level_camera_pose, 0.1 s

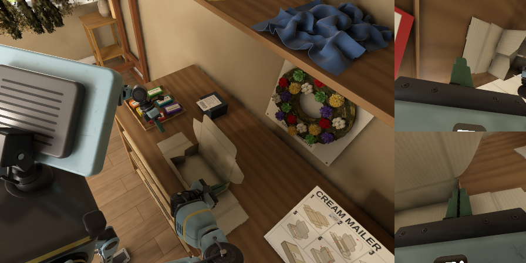R 124 885 418, 79 35 51, 54 0 -84, 2. L -151 904 727, 45 82 -37, 46 -56 -69, 0. Base. Camera 946, 2 78 62, 100 -3 0
R531721354579535551554500416002 L462726432545582463546444431000 B500500500

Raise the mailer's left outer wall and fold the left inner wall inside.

R531723355578536551555499416000 L462730433545581464548443433000
